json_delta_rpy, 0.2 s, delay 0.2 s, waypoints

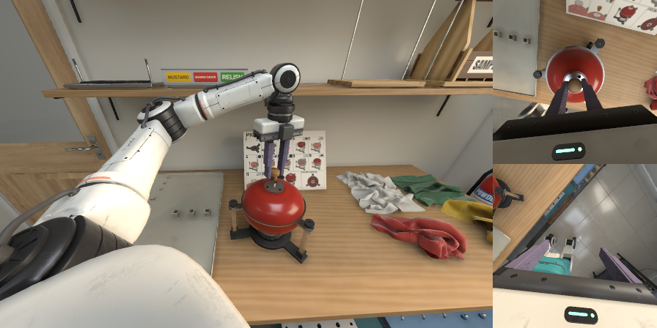R 336 -161 1258, 0 0 -100, 0 -100 0, 128. L 470 343 1111, 0 0 -100, 95 -30 0, 34. Base. Head 50 30. Camera 128 69 1387, 56 66 -50, 77 -64 0

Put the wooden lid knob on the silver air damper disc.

{"right": {"position": {"x": -0.7, "y": -0.3, "z": 0.1}}, "left": {"position": {"x": -4.9, "y": -8.9, "z": -2.0}, "grip": 0.18}, "base": {"forward": 0.6, "left": -0.1, "turn_left": 0.0}}
